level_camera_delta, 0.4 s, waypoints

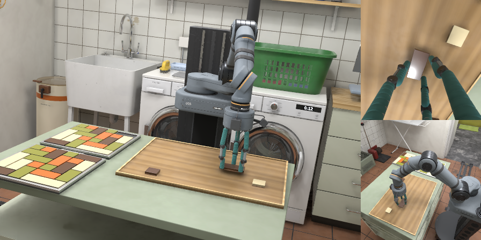R 230 536 1373, 0 100 0, 70 0 -71, 58. Camera 573, 3 27 96, 100 -9 0

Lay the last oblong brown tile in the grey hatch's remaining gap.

R388473580500502500491
